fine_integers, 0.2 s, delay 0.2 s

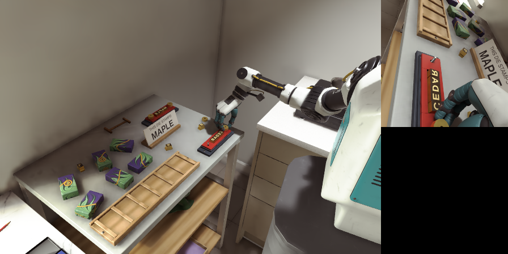R 438 -485 905, 0 0 -100, 62 78 0, 20, tips 14 28 125, 24 63 125, 6 64 125, -10 41 65, -21 39 59. Base. Camera 144 562 1654, 33 -75 -58, -90 -43 4
43828,-48481,90484,-10354,-29614,-33,2036,1449,2836,12466,2385,6319,12540,637,6426,12501,-1020,4060,6515,-2133,3878,5910,0,0,0

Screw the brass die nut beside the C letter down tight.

43719,-48501,90461,-18419,-25358,-54,402,1670,4260,12048,2276,5705,12273,557,5834,12230,-1016,4055,6091,-2003,3932,5487,0,-1,2
